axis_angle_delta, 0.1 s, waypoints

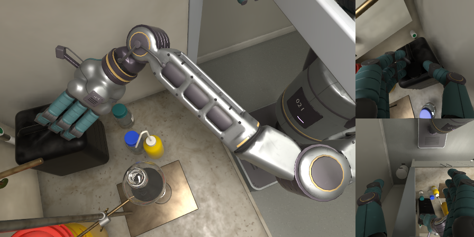R 444 -329 1421, 0 0 -100, 0 100 0, 202, tips 0 -119 232, 37 116 235, 0 116 235, -37 116 235. L 1024 -200 1208, 83 -9 -56, -35 -85 -39, 55, tips 0 42 231, 37 -42 235, 0 -41 235, -37 -42 235. Camera 796 168 1786, -13 -36 -93, -93 37 -2

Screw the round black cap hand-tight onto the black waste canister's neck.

right position: 0.1 0.0 0.0; rotation: -0.83 -0.56 0.04 0.1
left position: 0.1 0.2 -0.5; rotation: 0.91 -0.27 0.32 0.2; gripper: 5.8; thumb: 0.0 0.2 0.1; index: 0.0 0.1 0.0; middle: 0.0 0.0 0.0; ring: 0.0 0.0 0.0
